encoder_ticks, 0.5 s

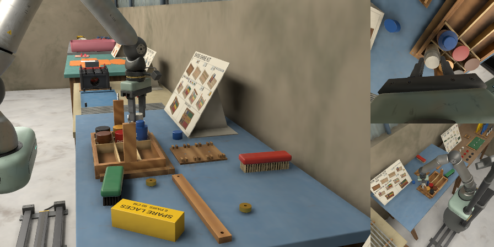R joints -24 26 0 113 0 41 69, 465 188 101, 0 0 -100, -71 -70 0, 42. Torso joints 518. Base. Camera 286 -1065 441, 26 92 -28, 96 -27 0
1776,2344,2048,3337,2046,2511,2836,42,518,0,0,2048

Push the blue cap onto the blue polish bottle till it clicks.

1784,2324,2044,3246,2048,2620,2823,52,518,0,0,2048
